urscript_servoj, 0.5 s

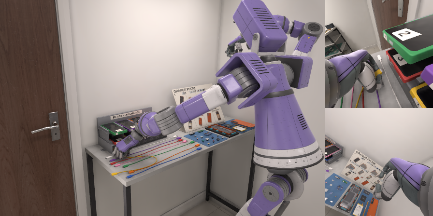R joints 17 126 27 114 112 -67 39, 400 -274 1331, 0 0 -100, 100 0 0, 11, tips 17 28 106, 17 66 108, 6 43 74, -10 40 66. L joints 59 52 -65 76 24 -74 133, 527 447 846, 34 -1 -94, 1 -100 2, 6, tips 18 -32 106, 18 -62 108, 6 -44 74, -10 -41 66. Torso joints 505. Base. Camera -479 1000 1428, 74 -61 -27, -63 -77 1
servoj([0.2979, 2.2007, 0.4704, 1.9980, 1.9611, -1.1641, 0.6783]) # right
rq_move(224) # right
set_thumb([0.017, 0.028, 0.106]) # right
set_index([0.017, 0.066, 0.108]) # right
set_middle([0.006, 0.043, 0.074]) # right
set_ring([-0.010, 0.040, 0.066]) # right
servoj([1.0241, 0.9043, -1.1325, 1.3298, 0.4121, -1.2942, 2.3188]) # left
rq_move(239) # left
set_thumb([0.018, -0.032, 0.106]) # left
set_index([0.018, -0.062, 0.108]) # left
set_middle([0.006, -0.044, 0.074]) # left
set_ring([-0.010, -0.041, 0.066]) # left
set_torso([0.505])
set_base([0.000, 0.000, 0.0000])

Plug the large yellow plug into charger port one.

servoj([1.0233, 0.9035, -1.1326, 1.3285, 0.4125, -1.2927, 2.3195]) # left
rq_move(255) # left
set_thumb([0.018, -0.036, 0.105]) # left
set_index([0.019, -0.057, 0.106]) # left
set_middle([0.006, -0.044, 0.069]) # left
set_ring([-0.010, -0.041, 0.061]) # left
